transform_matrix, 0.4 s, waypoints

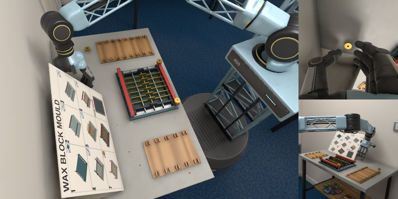R 807 -303 856, 0 18 -98, -100 -3 0, 34, tips 0 -30 176, 30 27 178, 0 27 178, -30 28 178. Camera 836 243 1610, -32 -40 -86, -88 46 11
matrix: 0.029 -1.000 -0.004 0.807 -0.983 -0.029 0.179 -0.303 -0.179 -0.002 -0.984 0.856; gripper: 0.034; thumb: 0.000 -0.030 0.176; index: 0.030 0.027 0.178; middle: 0.000 0.027 0.178; ring: -0.030 0.028 0.178

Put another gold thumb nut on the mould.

matrix: 0.029 -1.000 -0.004 0.807 -0.983 -0.029 0.179 -0.303 -0.179 -0.002 -0.984 0.825; thumb: 0.000 -0.030 0.175; middle: 0.000 0.028 0.178; ring: -0.030 0.027 0.177
